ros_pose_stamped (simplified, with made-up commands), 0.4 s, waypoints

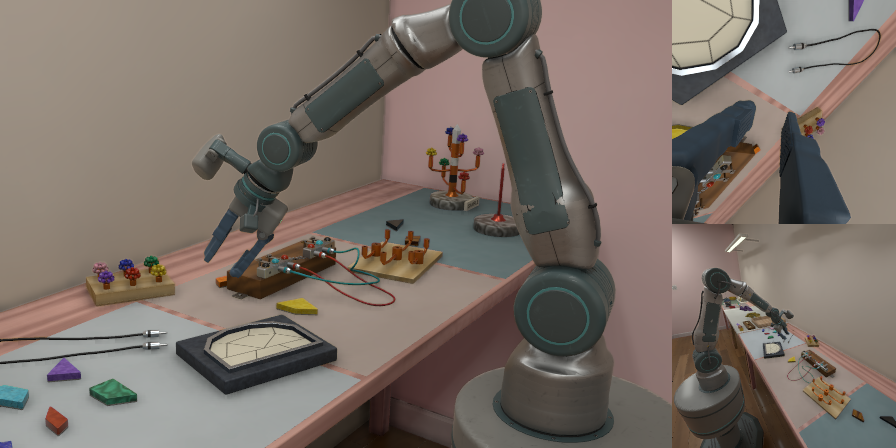R 613 58 144, 55 5 -83, 77 34 53, 36. Base. Camera -217 1089 604, 48 -83 -29, -86 -51 3
pose: {position: {x: 0.6131, y: 0.0581, z: 0.1436}, orientation: {x: 0.542, y: 0.789, z: 0.185, w: 0.223}}
gripper: {position: 0.0364}
base: {forward: 0.0000, left: 0.0000, turn_left: 0.000}

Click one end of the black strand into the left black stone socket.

pose: {position: {x: 0.6134, y: 0.0579, z: 0.1434}, orientation: {x: 0.542, y: 0.790, z: 0.183, w: 0.220}}
base: {forward: -0.0150, left: 0.0612, turn_left: 0.000}
